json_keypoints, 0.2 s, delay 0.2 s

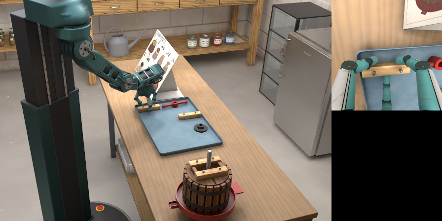R 5 518 31, -3 20 -98, 91 41 6, 50, tips 0 -34 153, 29 17 152, -29 17 152. Base. Camera 1213 -940 1143, -51 69 -52, 79 61 2
{"arm": {"points": [8.4, 493.4, 148.4, -26.9, 503.2, 28.8, 37.0, 531.9, 32.9], "thumb": [0.0, -33.6, 152.6], "index": [28.8, 16.6, 152.1], "middle": [-28.9, 16.7, 152.4]}, "base": [0.0, 0.0, 0.000]}

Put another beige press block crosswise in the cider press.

{"arm": {"points": [8.3, 493.3, 143.5, -27.0, 503.2, 23.9, 37.0, 532.0, 28.1], "thumb": [0.0, -34.0, 152.6], "index": [29.2, 16.6, 152.2], "middle": [-29.3, 16.9, 152.3]}}
